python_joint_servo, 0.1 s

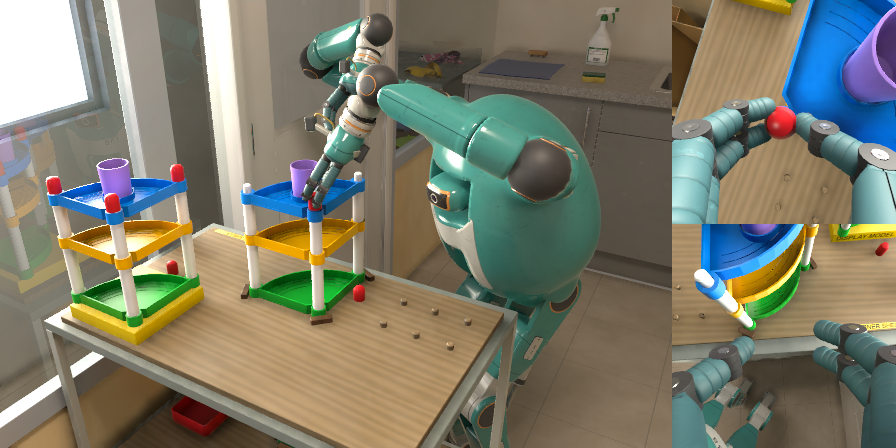R joints 120 66 -41 129 101 -94 152, 381 -66 322, 48 32 -82, 57 -82 1, 45, tips 0 -32 146, 12 31 147, -12 31 146. L joints 122 76 -68 106 -79 81 -70, 531 157 283, 41 -24 -88, -63 -77 -8, 14, tips 0 15 144, 12 -15 145, -12 -16 146. Torso joints 427. Base. Camera 891 1166 759, -33 -83 -45, -93 38 -2
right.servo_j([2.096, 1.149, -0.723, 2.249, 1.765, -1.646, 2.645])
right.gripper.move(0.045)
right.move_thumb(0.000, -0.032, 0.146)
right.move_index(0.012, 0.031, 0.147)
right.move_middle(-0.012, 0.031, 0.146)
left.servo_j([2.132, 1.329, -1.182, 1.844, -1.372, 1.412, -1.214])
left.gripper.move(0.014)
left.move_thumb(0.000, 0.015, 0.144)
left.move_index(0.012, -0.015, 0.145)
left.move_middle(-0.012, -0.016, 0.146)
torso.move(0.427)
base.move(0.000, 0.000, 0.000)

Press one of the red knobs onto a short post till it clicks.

right.servo_j([2.098, 1.147, -0.724, 2.244, 1.764, -1.647, 2.641])
right.gripper.move(0.046)
right.move_thumb(0.000, -0.032, 0.145)
left.servo_j([2.112, 1.327, -1.191, 1.853, -1.381, 1.400, -1.212])
left.gripper.move(0.000)
left.move_thumb(0.000, -0.016, 0.125)
left.move_index(0.012, 0.011, 0.132)
left.move_middle(-0.012, 0.013, 0.131)
